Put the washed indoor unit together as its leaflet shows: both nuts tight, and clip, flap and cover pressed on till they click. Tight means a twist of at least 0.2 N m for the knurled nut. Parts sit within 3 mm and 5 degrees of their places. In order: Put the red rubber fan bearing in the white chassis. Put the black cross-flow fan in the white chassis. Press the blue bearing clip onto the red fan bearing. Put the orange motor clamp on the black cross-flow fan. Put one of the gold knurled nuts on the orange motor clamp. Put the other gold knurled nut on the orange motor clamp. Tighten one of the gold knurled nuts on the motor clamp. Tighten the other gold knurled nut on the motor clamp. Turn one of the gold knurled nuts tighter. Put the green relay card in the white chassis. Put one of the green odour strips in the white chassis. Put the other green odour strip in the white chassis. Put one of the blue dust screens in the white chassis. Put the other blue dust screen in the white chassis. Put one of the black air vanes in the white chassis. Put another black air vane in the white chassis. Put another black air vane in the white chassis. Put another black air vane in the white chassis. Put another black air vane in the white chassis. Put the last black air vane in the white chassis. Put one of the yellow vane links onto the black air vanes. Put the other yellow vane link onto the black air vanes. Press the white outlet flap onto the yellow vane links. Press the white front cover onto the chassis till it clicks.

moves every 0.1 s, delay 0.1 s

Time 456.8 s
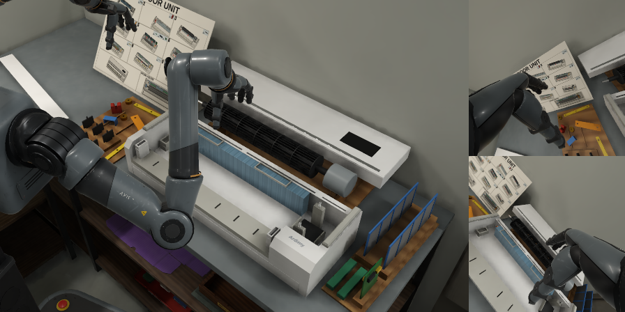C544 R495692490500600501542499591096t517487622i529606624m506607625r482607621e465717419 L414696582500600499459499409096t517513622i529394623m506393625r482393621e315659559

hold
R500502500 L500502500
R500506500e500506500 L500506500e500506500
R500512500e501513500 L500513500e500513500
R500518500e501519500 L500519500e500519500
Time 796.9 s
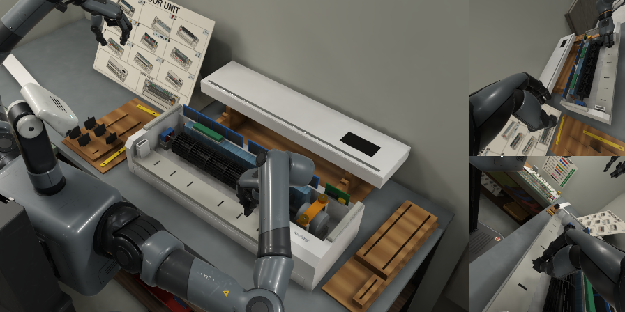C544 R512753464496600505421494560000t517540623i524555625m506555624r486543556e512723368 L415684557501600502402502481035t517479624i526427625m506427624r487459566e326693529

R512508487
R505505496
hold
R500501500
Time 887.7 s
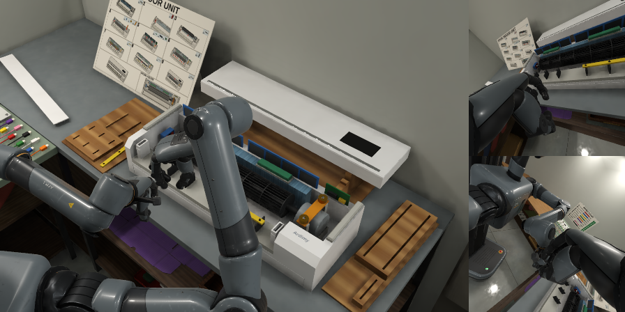C544 R467690426493600503403492522015t516531623i525563625m506562624r487540567e502705361 L446744452513599503496504400012t517474607i526434609m506456574r487460567e351694453

B509500515
B516500531
R498500503 B522500545
B527501557
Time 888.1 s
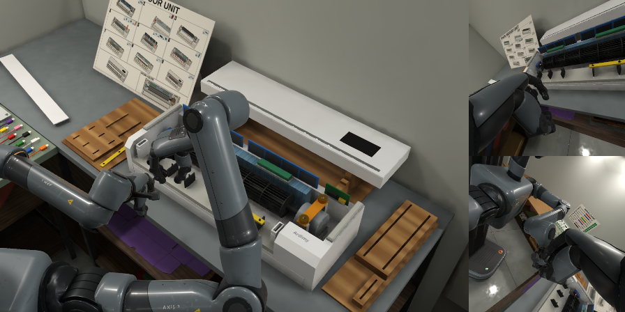C544 R465690433493600503402492518015t516531623i525563625m506562624r487540567e502706370 L443744458512599504501504400012t517474607i526434609m506456574r487460567e348694455

L498500503 B532502565
L498500502 B536502572
B538502574
B539503577
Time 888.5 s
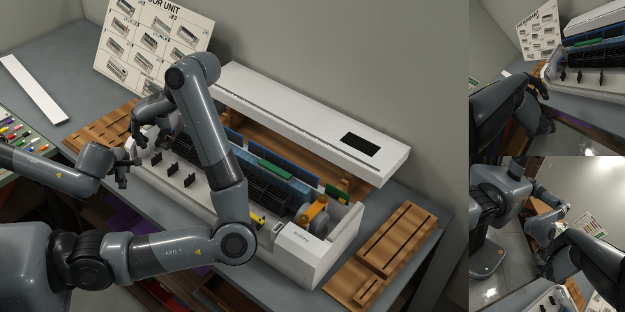C544 R450691463492600502400492500015t516531623i525563625m506562624r487540567e498706407 L423744484511599506519504402012t517474607i526434609m506456574r487460567e331694462

B539503579
R498499500 B539503577
B536503571
B533503565
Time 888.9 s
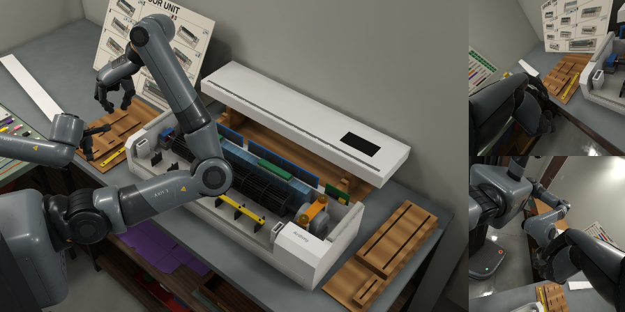C544 R424691495492600499403492477015t516531623i525563625m506562624r487540567e484705452 L393745509510599508541504409012t517474607i526434609m506456574r487460567e308694467

B529502555
R501499497 B524502543
B518501533
B512501521
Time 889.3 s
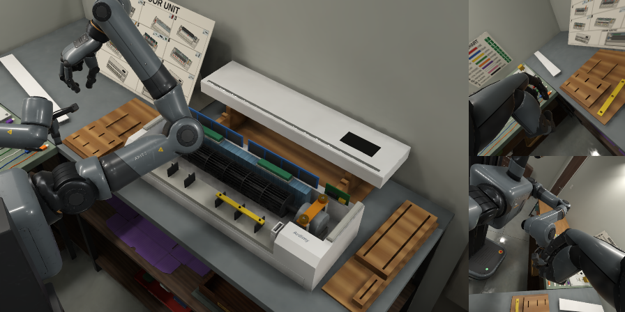C544 R399691515493600498409493460015t516531623i525563625m506562624r487540567e467705483 L367745523508599510556503417012t517474607i526434609m506456574r487460567e291694467

L502499498
R503499498 L503499498 B503501496
B504501486
L501500500 B508501476
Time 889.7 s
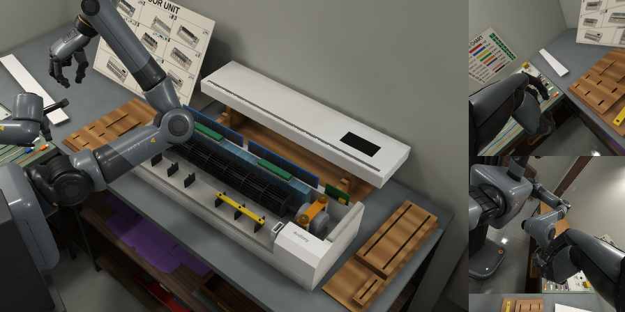C544 R394690519493600498410493457015t516531623i525563625m506562624r487540567e462705489 L361744526508599510559503419012t517474607i526434609m506456574r487460567e287694467

R500501501500501500500 L500501502500501500500 B512500466
B516500457
B519500448
R501500500 B522499440
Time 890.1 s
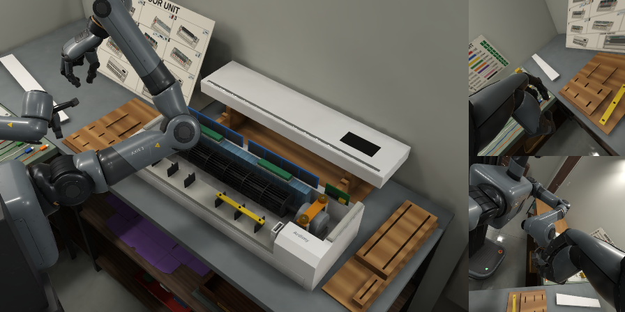C544 R402690519492600499406493466015t516531623i525563625m506562624r487540567e467706484 L370745530509599510551504414012t517474607i526434609m506456574r487460567e290694478

B524499432
L501500500 B526499427
R501500500 B528498422
B529498417
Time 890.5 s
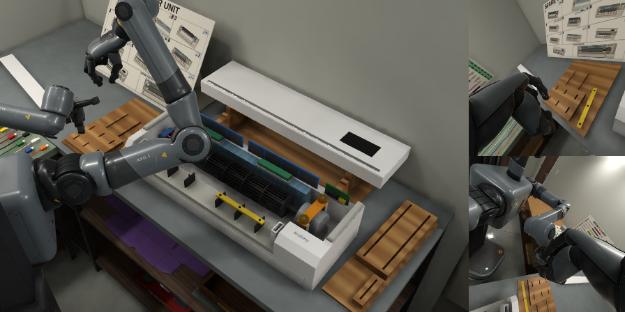C544 R417690519492600500402492484015t516531623i525563625m506562624r487540567e474706472 L388744535511599508534504406012t517474607i526434609m506456574r487460567e300694500

B529498416
B530498416
B530497416
B529497419
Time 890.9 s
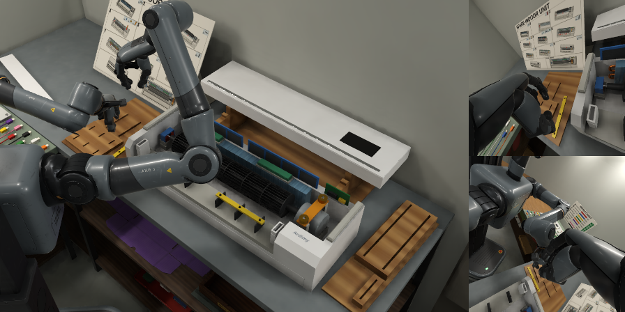C544 R437690514493600502401492508015t516531623i525563625m506562624r487540567e481706455 L413744537512599505510504401012t517474607i526434609m506456574r487460567e318694523

B528497423
B526498430
B524498435
B522498442
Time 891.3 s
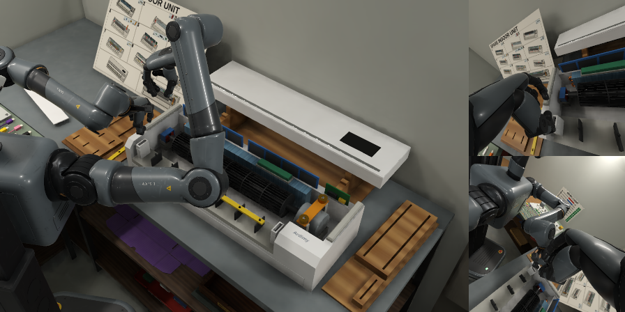C544 R455690505493600504405492531015t516531623i525563625m506562624r487540567e483706437 L436745533513599502487504401012t517474607i526434609m506456574r487460567e341694542

B519498449
R499500500 B516499460
L499500500 B512499470
B508499479
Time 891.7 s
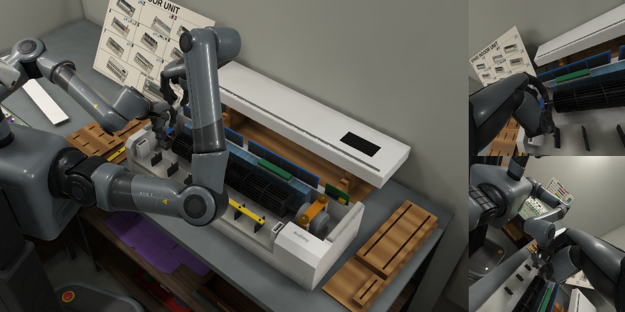C544 R465691497494600505411492546015t516531623i525563625m506562624r487540567e483706425 L451745527513599500471504404012t517474607i526434609m506456574r487460567e359694551

B505499487
R499499500 L498499500
hold
R499500501
